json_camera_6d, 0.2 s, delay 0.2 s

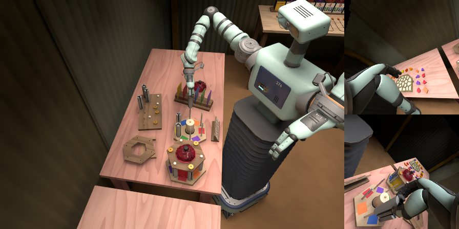R 107 -118 1237, 4 67 74, -4 74 -67, 22, tips 13 22 104, 21 56 105, 5 57 105. L 285 76 528, 3 66 75, 90 -35 27, 81, tips 13 10 103, 18 -89 104, 3 -90 105. Base. Camera 1987, -3 -65 -76
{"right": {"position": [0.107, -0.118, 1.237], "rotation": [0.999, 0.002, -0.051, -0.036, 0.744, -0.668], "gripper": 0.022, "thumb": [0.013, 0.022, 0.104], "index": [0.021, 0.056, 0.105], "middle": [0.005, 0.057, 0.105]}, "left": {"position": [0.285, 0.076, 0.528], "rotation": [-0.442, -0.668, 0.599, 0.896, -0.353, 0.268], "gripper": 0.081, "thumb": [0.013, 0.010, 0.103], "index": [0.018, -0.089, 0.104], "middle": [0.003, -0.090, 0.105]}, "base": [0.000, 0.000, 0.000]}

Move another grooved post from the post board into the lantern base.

{"right": {"position": [0.108, -0.113, 1.242], "rotation": [0.999, 0.002, -0.051, -0.035, 0.744, -0.667], "gripper": 0.008, "thumb": [0.014, 0.039, 0.099], "index": [0.019, 0.048, 0.103], "middle": [0.005, 0.048, 0.102]}, "left": {"position": [0.285, 0.076, 0.527], "rotation": [-0.442, -0.668, 0.599, 0.896, -0.352, 0.269], "gripper": 0.081, "thumb": [0.013, 0.010, 0.103], "index": [0.018, -0.089, 0.104], "middle": [0.003, -0.090, 0.105]}, "base": [0.000, 0.000, 0.000]}
